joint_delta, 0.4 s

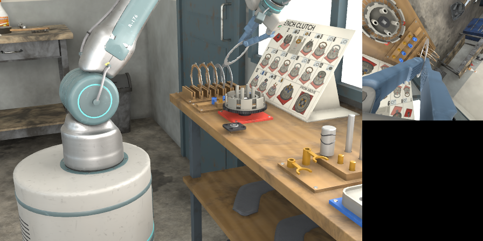R joints 4 30 78 36 90 -29, 586 109 215, -20 60 -77, -26 72 64, 0. Torso joints 84. Base. Camera -291 -1059 437, 46 83 -31, 87 -49 -3

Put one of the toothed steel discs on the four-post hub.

R622474671669465427499 B500500500
